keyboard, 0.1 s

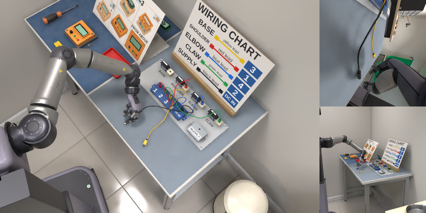R -111 1245 520, -53 71 -47, 67 0 -74, 14, tips 13 21 104, 13 58 105, 6 37 62, -9 34 55. Base. Camera 1286, 2 91 42, 100 -2 0

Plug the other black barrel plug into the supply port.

> f4 s1 i2 j2 x5 thumb 0 1 0
